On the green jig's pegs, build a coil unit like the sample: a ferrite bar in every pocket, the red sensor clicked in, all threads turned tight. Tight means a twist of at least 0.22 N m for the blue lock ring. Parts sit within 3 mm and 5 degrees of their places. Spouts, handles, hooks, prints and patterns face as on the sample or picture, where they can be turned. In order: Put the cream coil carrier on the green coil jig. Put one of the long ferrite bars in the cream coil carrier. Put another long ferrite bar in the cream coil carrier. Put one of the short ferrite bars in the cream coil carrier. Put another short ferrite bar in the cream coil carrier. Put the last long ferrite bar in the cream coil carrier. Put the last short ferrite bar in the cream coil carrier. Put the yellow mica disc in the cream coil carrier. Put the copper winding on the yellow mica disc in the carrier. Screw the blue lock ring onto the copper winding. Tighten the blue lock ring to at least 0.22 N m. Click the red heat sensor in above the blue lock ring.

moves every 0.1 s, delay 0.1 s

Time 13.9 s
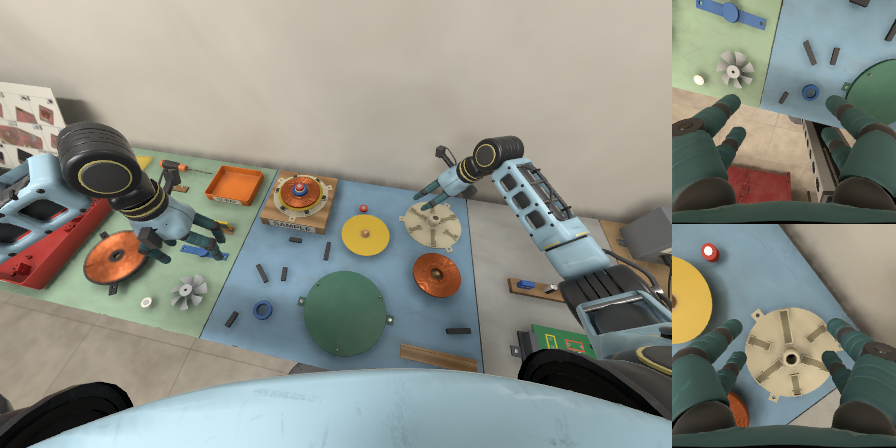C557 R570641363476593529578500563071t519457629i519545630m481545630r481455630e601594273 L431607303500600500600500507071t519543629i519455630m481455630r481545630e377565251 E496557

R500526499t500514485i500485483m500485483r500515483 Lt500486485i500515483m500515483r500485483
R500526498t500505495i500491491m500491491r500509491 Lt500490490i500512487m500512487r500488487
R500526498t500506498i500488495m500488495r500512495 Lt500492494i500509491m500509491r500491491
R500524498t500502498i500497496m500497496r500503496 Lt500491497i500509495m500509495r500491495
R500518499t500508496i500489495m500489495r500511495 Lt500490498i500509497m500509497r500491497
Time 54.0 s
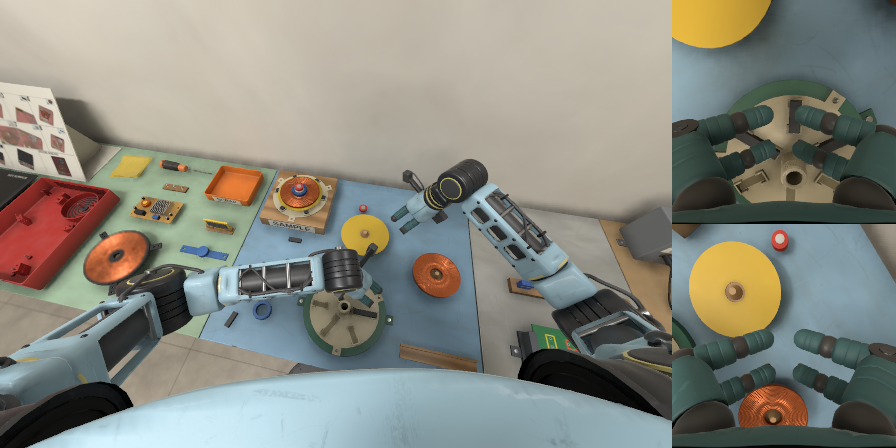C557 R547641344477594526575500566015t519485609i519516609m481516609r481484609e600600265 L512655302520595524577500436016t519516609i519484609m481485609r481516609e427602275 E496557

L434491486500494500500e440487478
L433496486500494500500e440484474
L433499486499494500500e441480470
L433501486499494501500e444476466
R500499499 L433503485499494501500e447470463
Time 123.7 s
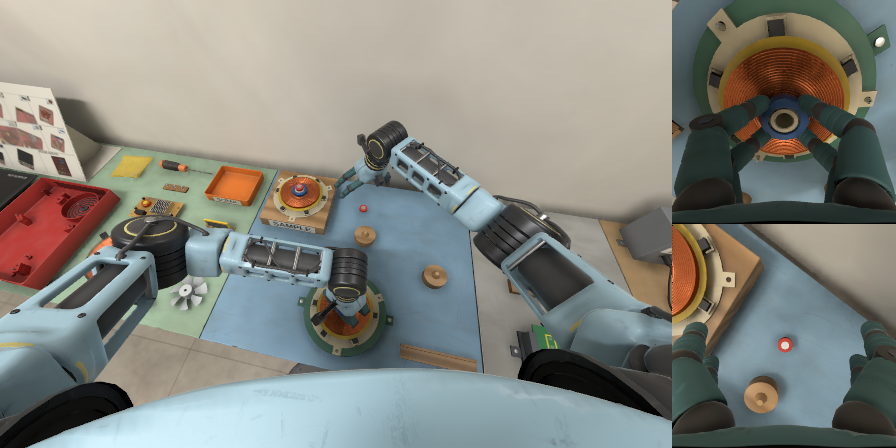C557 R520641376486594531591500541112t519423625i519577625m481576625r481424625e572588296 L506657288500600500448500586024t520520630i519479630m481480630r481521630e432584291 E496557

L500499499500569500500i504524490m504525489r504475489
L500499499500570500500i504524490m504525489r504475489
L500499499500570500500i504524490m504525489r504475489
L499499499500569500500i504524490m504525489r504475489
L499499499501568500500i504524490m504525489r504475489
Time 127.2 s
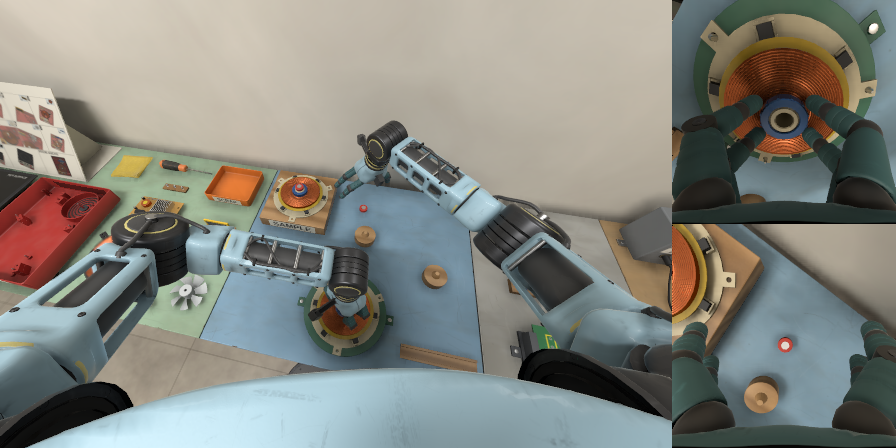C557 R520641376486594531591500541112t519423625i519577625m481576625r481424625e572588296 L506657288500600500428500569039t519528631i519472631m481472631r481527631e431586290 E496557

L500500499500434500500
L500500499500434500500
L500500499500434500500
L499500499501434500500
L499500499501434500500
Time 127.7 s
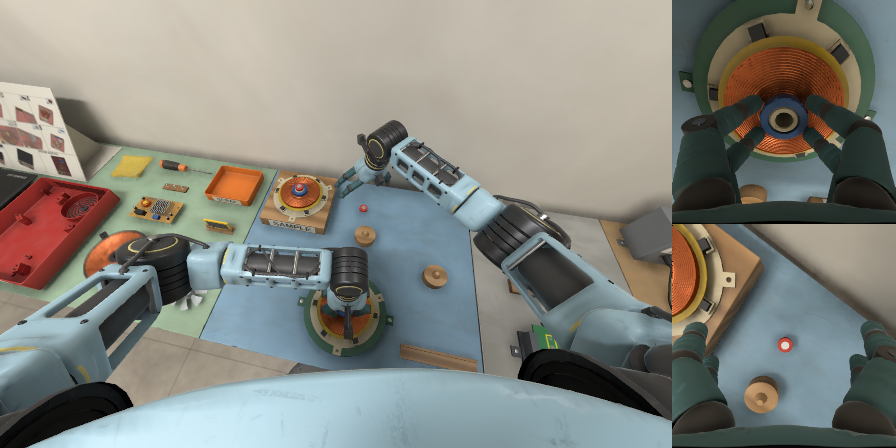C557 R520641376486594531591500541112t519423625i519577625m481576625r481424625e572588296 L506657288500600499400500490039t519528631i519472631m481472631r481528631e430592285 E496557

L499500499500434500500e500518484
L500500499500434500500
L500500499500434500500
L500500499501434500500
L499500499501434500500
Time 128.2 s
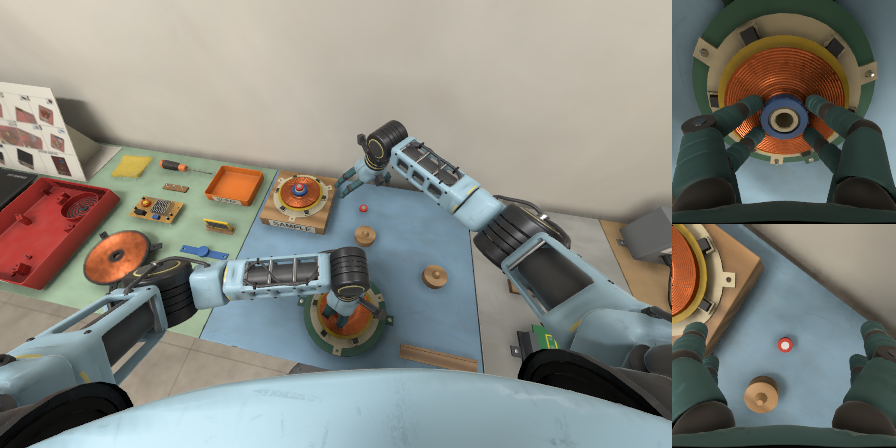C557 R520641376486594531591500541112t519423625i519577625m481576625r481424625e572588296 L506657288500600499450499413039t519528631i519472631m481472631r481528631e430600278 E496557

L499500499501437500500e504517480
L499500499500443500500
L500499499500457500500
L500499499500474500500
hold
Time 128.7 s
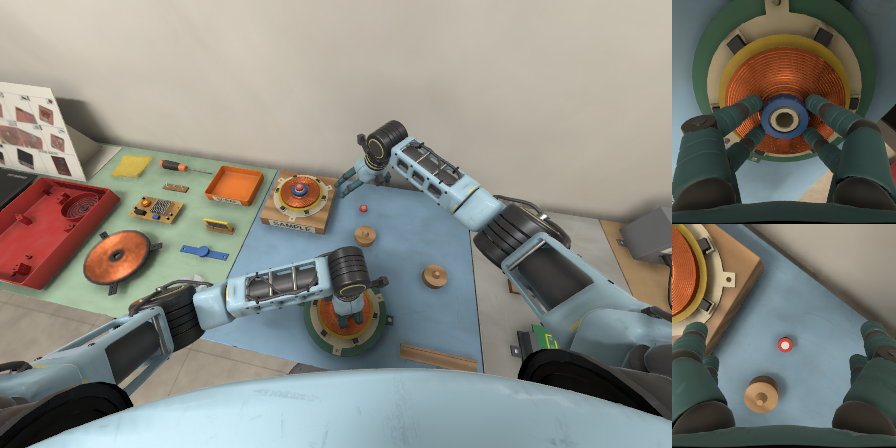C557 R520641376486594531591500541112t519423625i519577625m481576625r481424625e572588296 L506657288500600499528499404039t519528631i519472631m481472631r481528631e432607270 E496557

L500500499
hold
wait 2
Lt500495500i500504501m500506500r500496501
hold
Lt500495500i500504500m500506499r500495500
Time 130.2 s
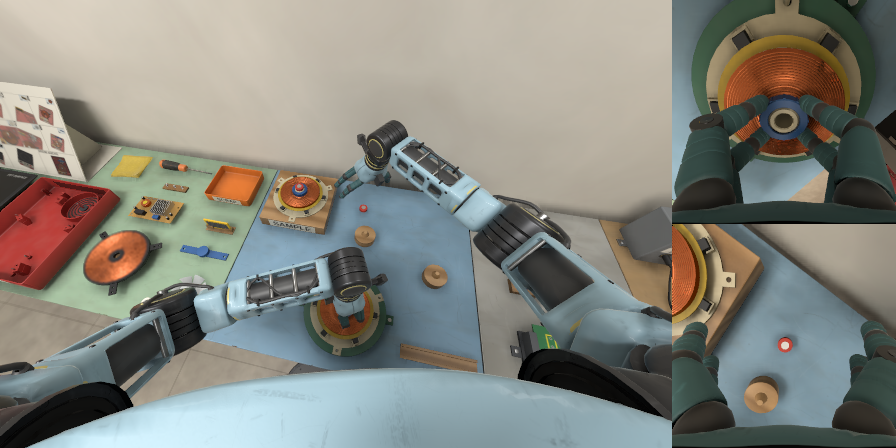C557 R520641376486594531591500541112t519423625i519577625m481576625r481424625e572588296 L506657288500600500532500405026t519521630i519478631m481479631r481521631e432608269 E496557

L500499499500547500500
L500499499500558500500e495481523
L500499499500564500500
L499499499500566500500
L499499499500567500500
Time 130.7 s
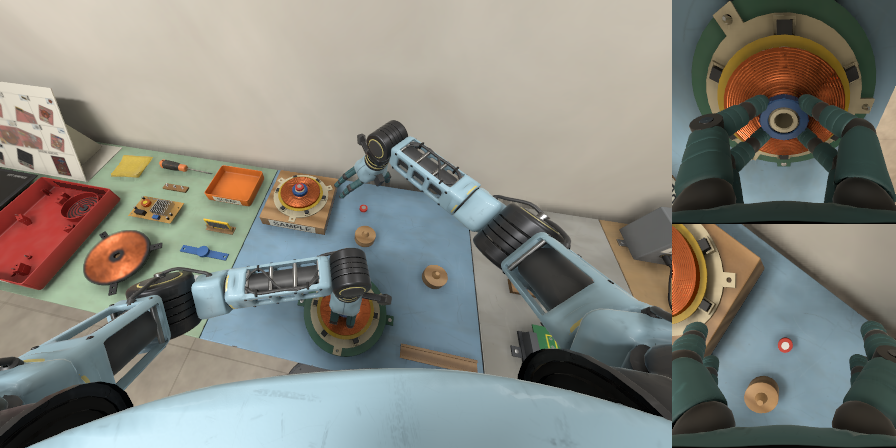C557 R520641376486594531591500541112t519423625i519577625m481576625r481424625e572588296 L506657288500600500470500405026t520521630i519478631m481479631r481521631e431603275 E496557

L499499499500568500500
L499499499500568500500
L499499499500568500500
L500499499500567500500
L500499499500567500500e503477518
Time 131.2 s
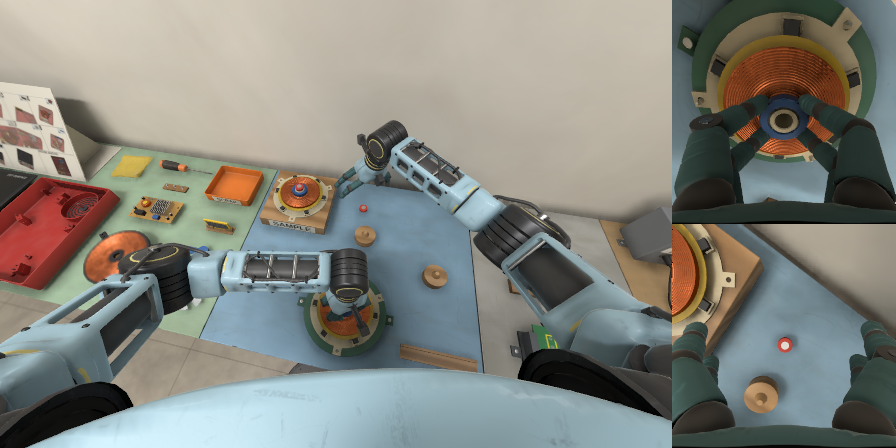C557 R520641376486594531591500541112t519423625i519577625m481576625r481424625e572588296 L506657288500600500404500471026t520520630i519478631m481479631r481521631e430595283 E496557

L500499499500567500500
L499499499500568501500
L499499499500568501500
L499499499500568500500
L499499499500567500500
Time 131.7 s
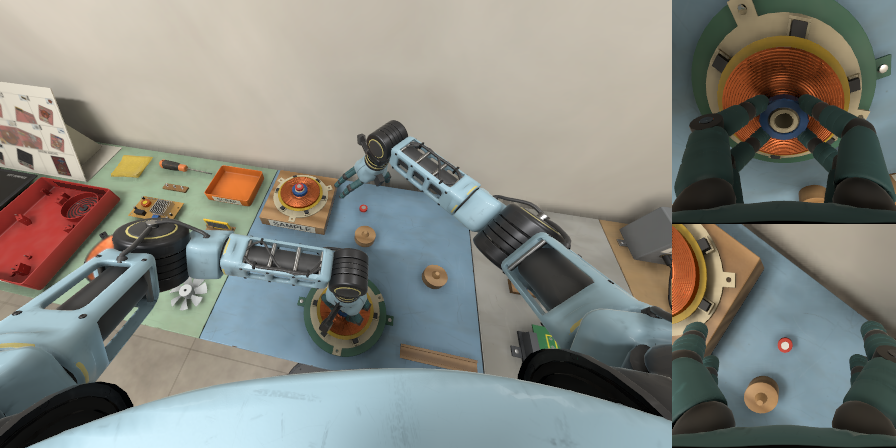C557 R520641376486594531591500541112t519423625i519577625m481576625r481424625e572588296 L506657288500600500422500563026t520520630i519478631m481479631r481521631e431586289 E496557

L499499499500567500500
L500499499500567500500
L500499499500568500500
L500499499500568500500
L499499499500568500500
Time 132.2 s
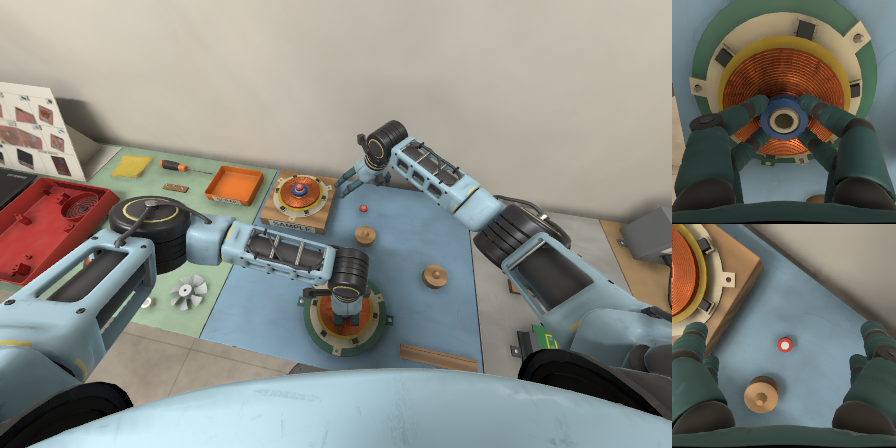C557 R520641376486594531591500541112t519423625i519577625m481576625r481424625e572588296 L506657288500600500517500599026t520520630i519478631m481479631r481521631e434577294 E496557

L499499499500567500500e508480508
L499499499501566500500
L499499499501561500500
L499499499500552500500
L500499500500535500500
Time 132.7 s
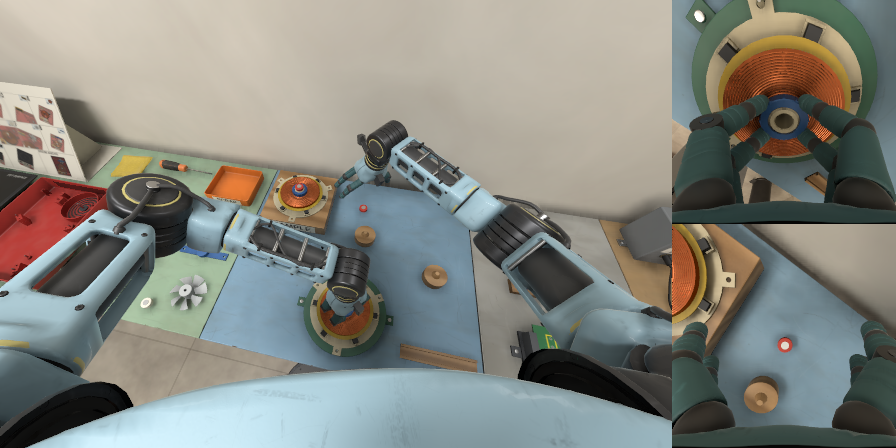C557 R520641376486594531591500541112t519423625i519577625m481576625r481424625e572588296 L506657288500600500589500545026t520521630i519479631m481479631r481521631e437570297 E496557

hold
hold
hold
L499499499
hold
Lt499492497i500514495m500514495r500487495
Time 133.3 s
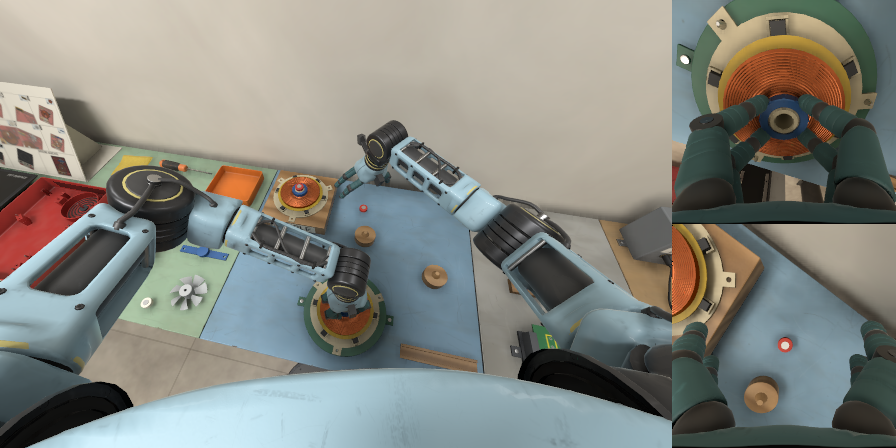C557 R520641376486594531591500541112t519423625i519577625m481576625r481424625e572588296 L506657288500600500597500524026t520521630i519479631m481479631r481521631e438569297 E496557

Lt500499500i500499500m500499500r500499500
Lt500502500i500498500m500498500r500502500
Lt500504500i500496500m500496500r500504500
L499499499i500496500m500496500
Li500497500
Lt500501500
Lr500501500
L500500499500492500500t499502500m500499500r500501500
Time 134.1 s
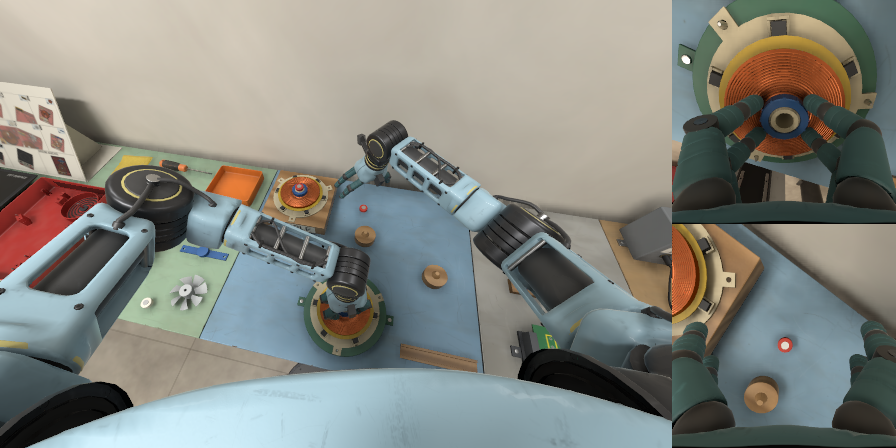C557 R520641376486594531591500541112t519423625i519577625m481576625r481424625e572588296 L506657288500600500597500524037t520526630i519473631m481473631r481526631e437569297 E496557

L500500499500478500500t499502501i500499500r500502500
L500500499500460500500m500499500
L499499499500446500500
L499499499500437500500
L499499499500433500500
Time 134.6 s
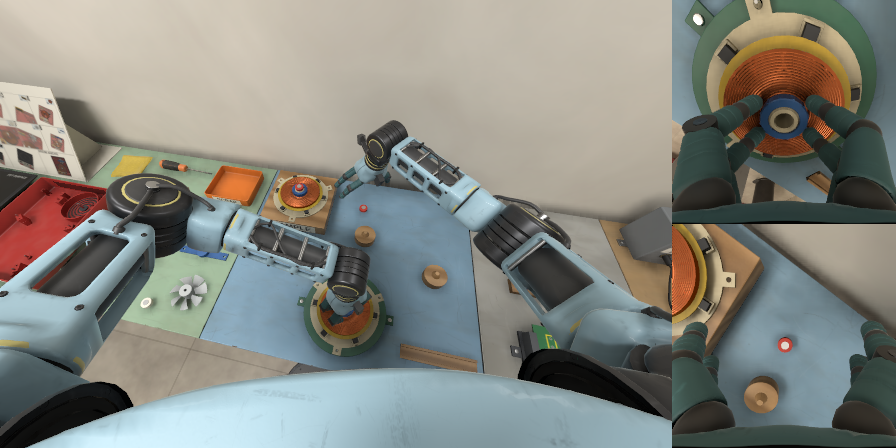C557 R520641376486594531591500541112t519423625i519577625m481576625r481424625e572588296 L506657288500600500577500564039t519528631i519472631m481472631r481528631e436572296 E496557

L500500499500432500500
L500500499500432500500e495516493
L500500499500431500500
L500500499501431500500
L499500499500431500500
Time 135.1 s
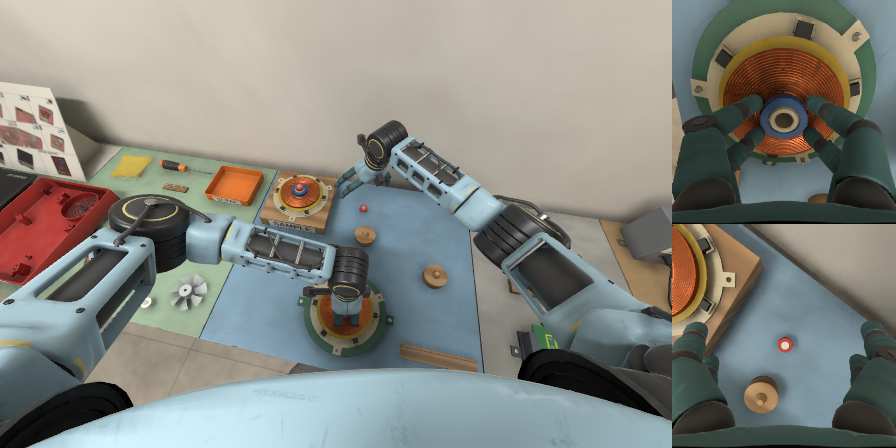C557 R520641376486594531591500541112t519423625i519577625m481576625r481424625e572588296 L506657288500600499489501599039t519528631i519472631m481472631r481528631e433579293 E496557

L499500498500431500500
L499500499500431500500
L500500499500431500500
L500500499500432500500
L500500499500432500500e498518487
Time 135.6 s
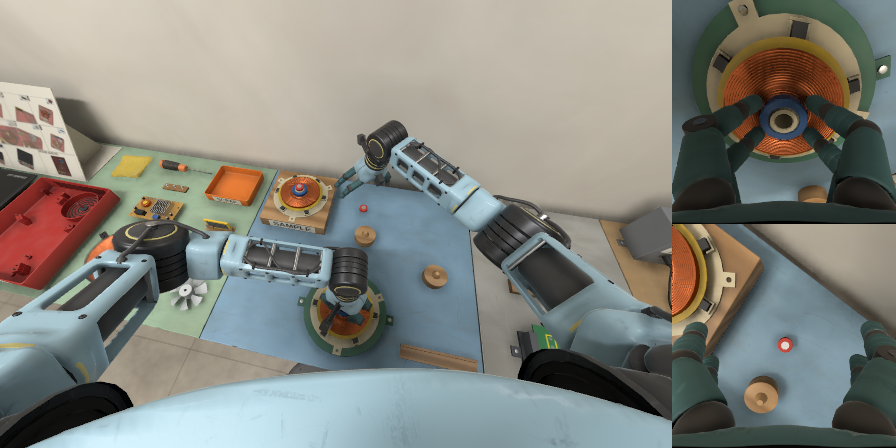C557 R520641376486594531591500541112t519423625i519577625m481576625r481424625e572588296 L506657288500600500407500537039t519528631i519472631m481472631r481528631e431589288 E496557

L499500499500432500500
L499500499500431500500
L499500499500431500500
L500499499501431500500
L500499499501431501500
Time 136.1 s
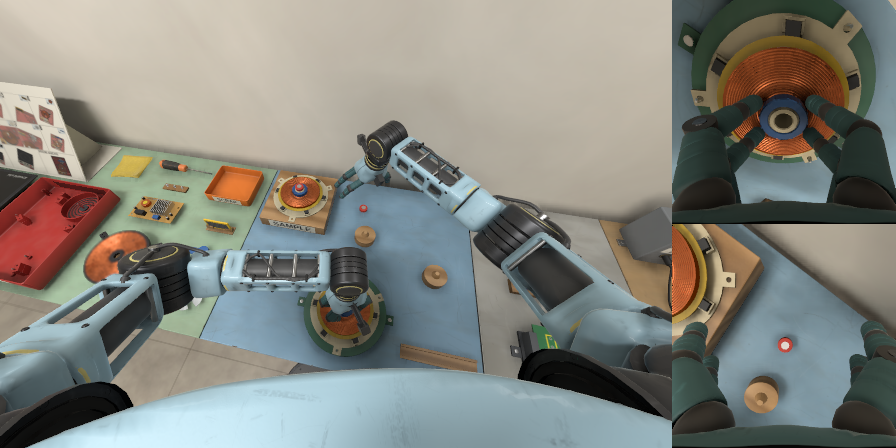C557 R520641376486594531591500541112t519423625i519577625m481576625r481424625e572588296 L506657288500600499418500443039t519528631i519472631m481472631r481528631e430597281 E496557

L500500499501431500500e502518482
L500500499500432500500
L499500499500432500500
L499500498500435500500
L499500498501441500500
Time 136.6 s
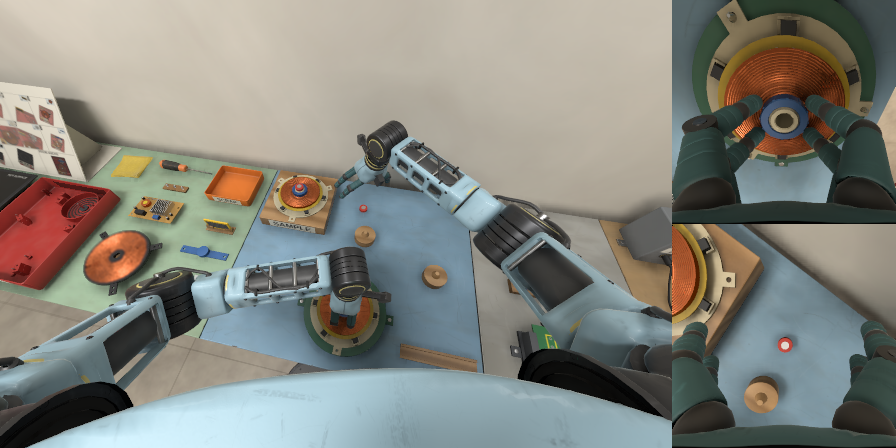C557 R520641376486594531591500541112t519423625i519577625m481576625r481424625e572588296 L506657288500600499502499400039t519528631i519472631m481472631r481528631e431605272 E496557

L499500499501455500500
L500500499501473500500
hold
L500499499
hold
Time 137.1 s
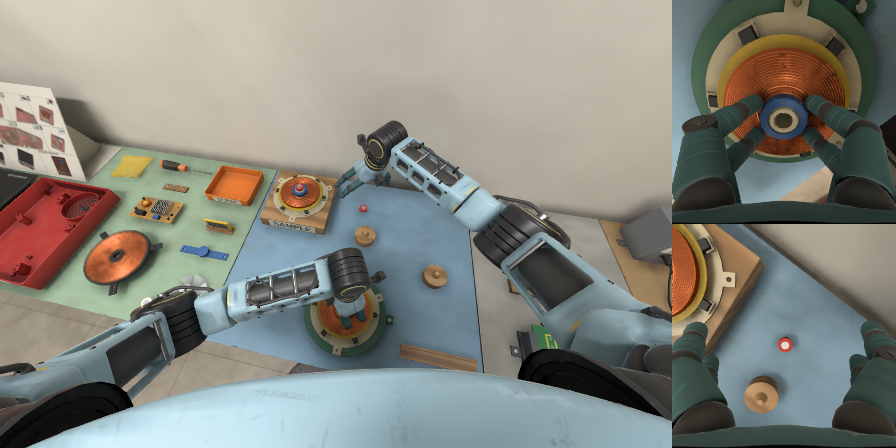C557 R520641376486594531591500541112t519423625i519577625m481576625r481424625e572588296 L506657288500600500541500409039t519528631i519472631m481472631r481528631e432609268 E496557

hold
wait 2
Lt500495500i500505500m500505500r500495500
hold
Lt500495500i500505500m500505500
Lt500499500i500499500m500505500r500496500
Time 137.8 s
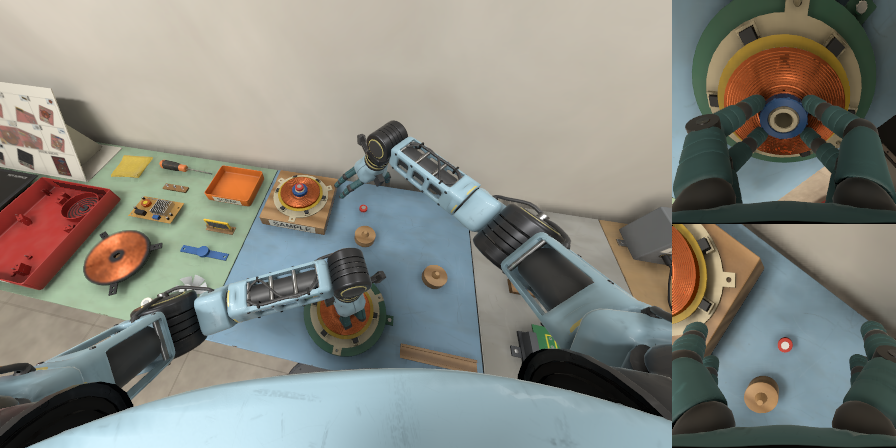C557 R520641376486594531591500541112t519423625i519577625m481576625r481424625e572588296 L506657288500600500541500409032t519524631i519475631m481476631r481524631e432609268 E496557

Lt500496499i500505499m500505499r500496499
Lt500489496i500516495m500515495r500485495
Lt500486495i500522493m500520493r500480493
Li500520493
L500499499500508500500r500482494
L500499499500523500500e497492512
L500499499500540500500r500483494
L500499499500554500500
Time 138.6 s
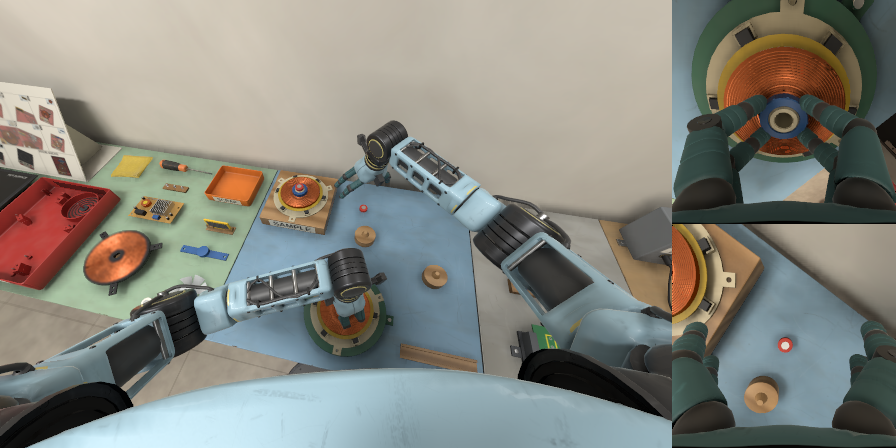C557 R520641376486594531591500541112t519423625i519577625m481576625r481424625e572588296 L506657288500600500528500404029t519521630i519477631m481479631r481522630e432607270 E496557

L500500499500562500500i500521493m500519493r500482494
L500500499499565500500t499486495i500524491m500521491r500479492
L500499499499567500500t499484495i500526490m500524490r500476491
L500499499500567500500t499483494i500527489m500525489r500475490e498478522
L500499499500567500500
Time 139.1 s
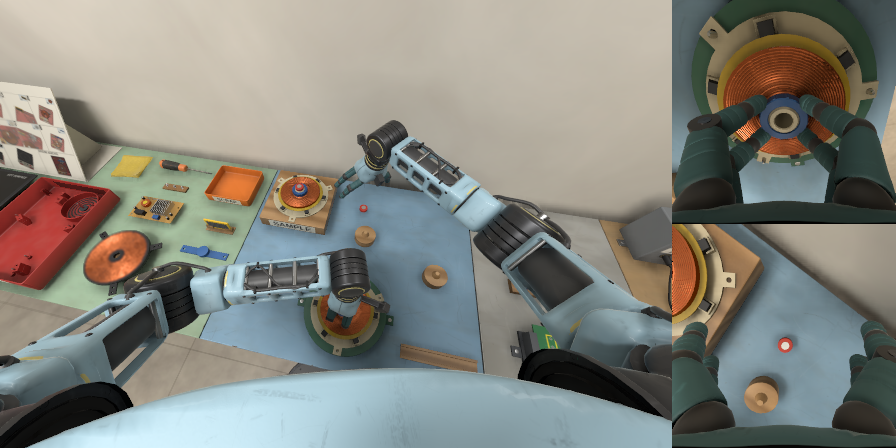C557 R520641376486594531591500541112t519423625i519577625m481576625r481424625e572588296 L506657288500600500443500418028t519521630i519477631m481479631r481521630e430600279 E496557

L499499499500567500500
L499499499500568501500
L499499499500568501500
L499499499500568500500
L499499499500567500500
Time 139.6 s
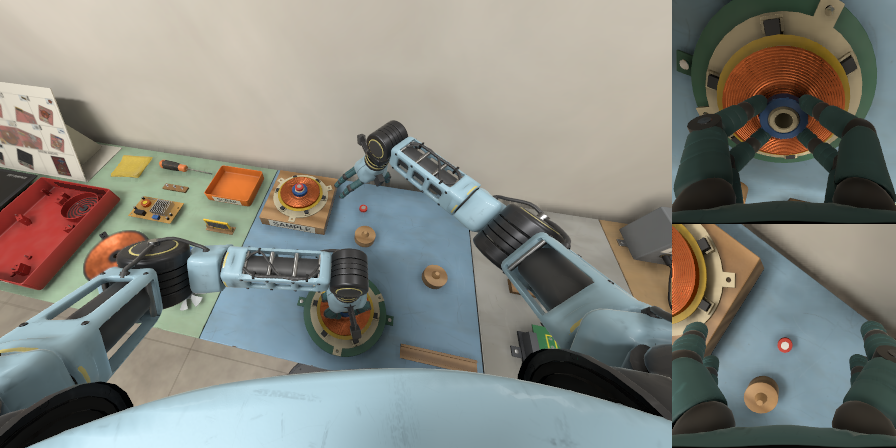C557 R520641376486594531591500541112t519423625i519577625m481576625r481424625e572588296 L506657288500600500400500501028t519521630i519477631m481479631r481521630e430591286 E496557

L499499499500567500500e504478515
L499499499500567501500
L499499499500567501500
L500499499500568500500
L499499499500568500500
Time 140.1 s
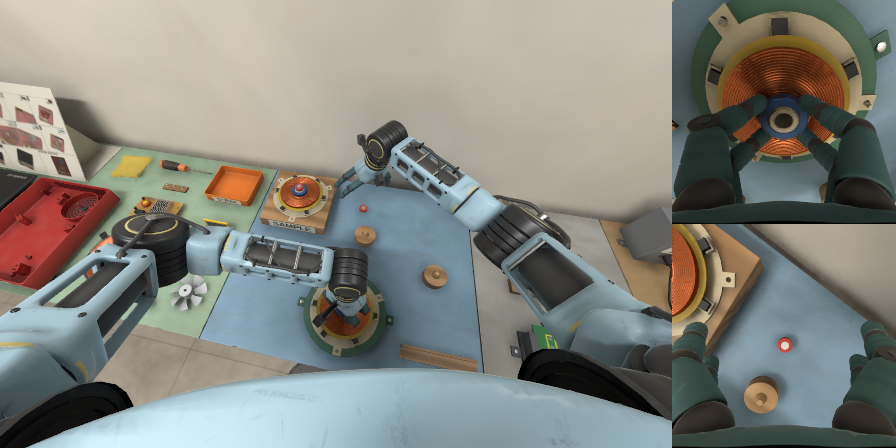C557 R520641376486594531591500541112t519423625i519577625m481576625r481424625e572588296 L506657288500600500436500577028t519521630i519477631m481479631r481521630e432584291 E496557

L499499499500568500500
L499499499500567500500
L499500499500567500500
L499500499500567500500
L499499499501568500500
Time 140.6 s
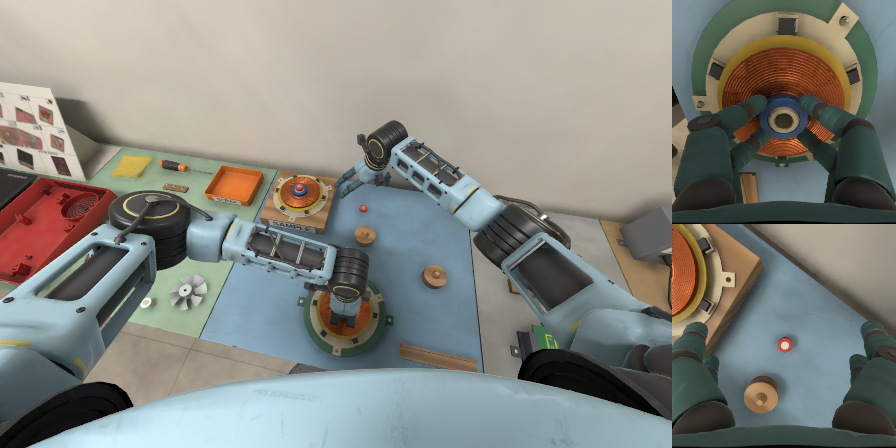C557 R520641376486594531591500541112t519423625i519577625m481576625r481424625e572588296 L506657288500600499536500593028t519521630i519477631m481479631r481521630e434576295 E496557

L499499499501564500500e508481507
L499499499500558500500t499484494i501528488m501525489r501476490
L499499500500544500500
L499499500500526500500
hold
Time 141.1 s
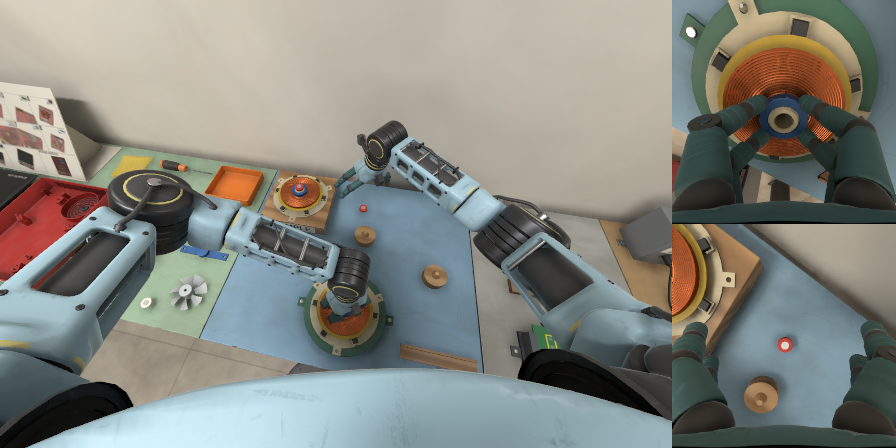C557 R520641376486594531591500541112t519423625i519577625m481576625r481424625e572588296 L506657288500600500593500537028t519521630i519477631m481479630r481521630e437570297 E496557

Lt499489497i501520493m501517494r501483494
Li501520493m501517494r501484494
Lt499488496i501522492m501520492r501481493
Lt499492498i501515495m501513496r501487496
Lt500497499i500505499m500504499r500495499
Lt500501500i500499500m500499500r500501500
Lt500503500i500497500m500497500r500503500
Lt500504500i500496500m500496500r500504500
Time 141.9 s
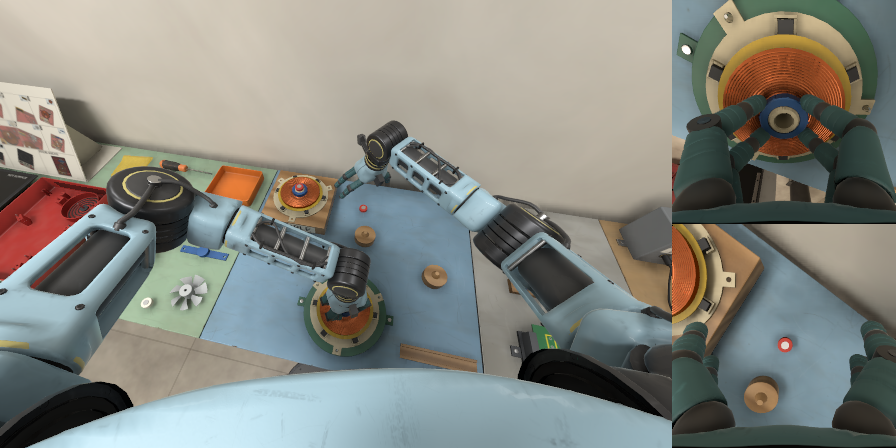C557 R520641376486594531591500541112t519423625i519577625m481576625r481424625e572588296 L506657288500600500595500532031t520523631i519475631m481478631r481523631e437570297 E496557

hold
Li500499500
Lm500498500
L500500498500498500500t499501500r500501500
L500500498500486500500
L500500499500470500500m500499500r500501500
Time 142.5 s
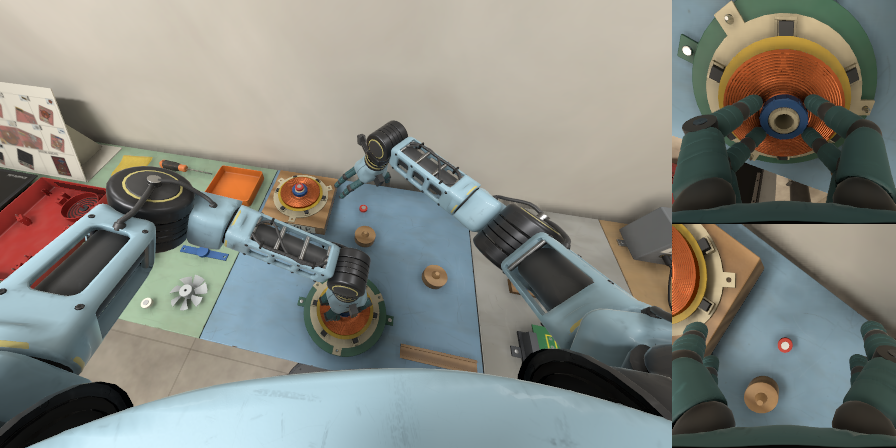C557 R520641376486594531591500541112t519423625i519577625m481576625r481424625e572588296 L506657288500600500595500533038t519527631i519472631m481473631r481527631e437570297 E496557

L499500499500453500500t500501500
L499500499500442500500
L500500499500436500500
L500500499500434500500
L499500499501433500500
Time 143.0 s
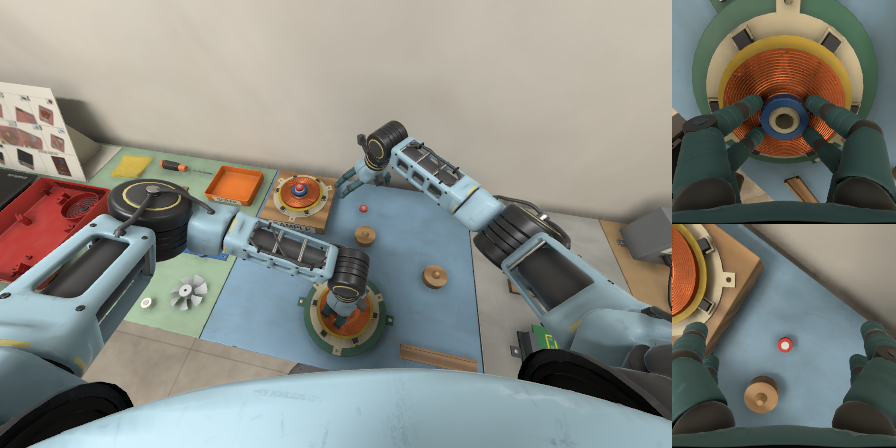C557 R520641376486594531591500541112t519423625i519577625m481576625r481424625e572588296 L506657288500600499557501582039t519528631i519472631m481473631r481528631e435575295 E496557

L500499499501433500500e494515493
L499499499501433500500
L499500499500433500500
L500500499500433500500
L500500499500433500500
